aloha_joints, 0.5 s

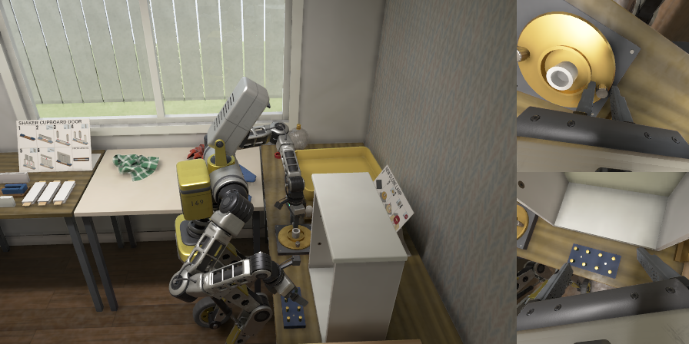R joints -50 23 81 138 -91 92 -31, 187 -437 161, 55 15 -82, 26 -97 0, 110. L joints 88 15 -110 108 -98 72 -83, 340 10 43, 0 1 -100, -4 100 1, 26. Torso joints 348. Base. Camera -136 -1310 1231, 20 81 -55, 97 -24 -1
[1.543, 0.261, -1.917, 1.884, -1.711, 1.253, -1.449, 0.24, -0.867, 0.399, 1.410, 2.406, -1.585, 1.613, -0.541, 1.00, 0.348, 0.000, 0.000, 0.000]

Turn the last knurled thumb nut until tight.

[1.569, 0.289, -1.877, 1.923, -1.694, 1.294, -1.161, 0.24, -0.867, 0.400, 1.410, 2.407, -1.585, 1.614, -0.539, 1.00, 0.348, 0.000, 0.000, 0.000]
